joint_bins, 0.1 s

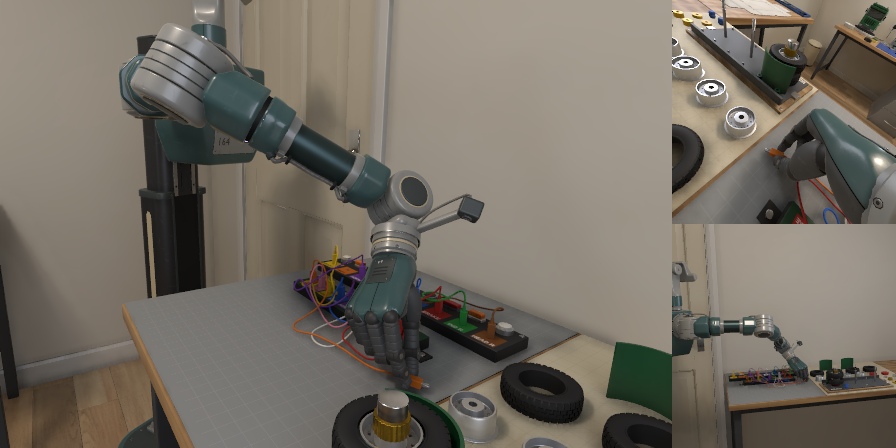R joints 91 32 -121 74 -119 81 -28, 658 -275 19, 30 -2 -95, -5 -100 0, 0, tips 15 37 124, 16 57 126, 7 44 65, -10 41 57, -21 40 52. Torso joints 642. Base. Camera 810 -708 293, -50 84 -21, 86 52 3

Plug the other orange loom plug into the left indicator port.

130 128 130 128 132 134 131 1 128 129 128 128 128 128 128 129 128 127 129 128 128 128 128 128 128 128 128
